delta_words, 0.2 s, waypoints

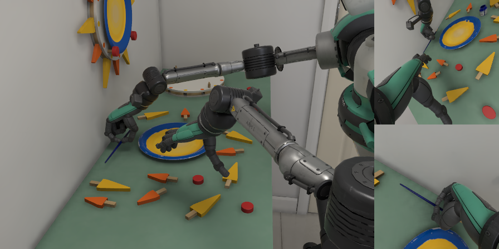R -208 575 997, -2 100 -9, -98 0 21, 0, tips 17 38 106, 19 54 108, 7 45 62, -10 43 56, -22 42 51. L 11 489 747, 0 100 1, 71 0 -71, 96, tips 15 36 106, 21 -130 107, 4 -130 108, -13 -131 105, -31 -125 83. Base. Camera 603, -1 46 89, 100 3 0

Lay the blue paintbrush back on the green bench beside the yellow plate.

R down 12 near 1 cw 2t503520489i507476472r500500500l500500500 L right 0t501500500i500500500m500500500r500500500l500500500 B500500500
